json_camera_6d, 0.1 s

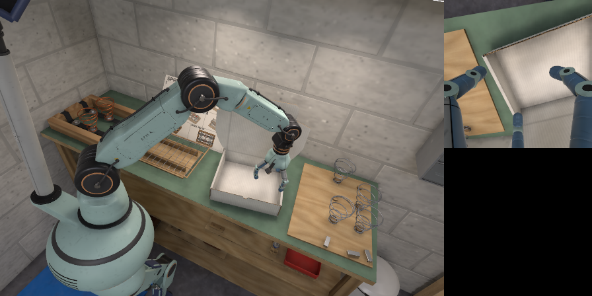R 200 119 1049, -8 74 66, -45 -62 64, 105, tips 0 -61 147, 53 30 147, -52 30 147. Base. Camera 1715, 7 -74 -67
{"arm": {"position": [0.200, 0.119, 1.049], "rotation": [-0.888, 0.247, -0.387, -0.451, -0.623, 0.639], "gripper": 0.105, "thumb": [0.000, -0.061, 0.147], "index": [0.053, 0.030, 0.147], "middle": [-0.052, 0.030, 0.147]}, "base": [0.000, 0.000, 0.000]}

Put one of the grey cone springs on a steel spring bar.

{"arm": {"position": [0.210, 0.122, 1.046], "rotation": [-0.893, 0.248, -0.377, -0.444, -0.623, 0.644], "gripper": 0.106, "thumb": [0.000, -0.061, 0.147], "index": [0.053, 0.030, 0.147], "middle": [-0.052, 0.030, 0.147]}, "base": [0.000, 0.000, 0.000]}
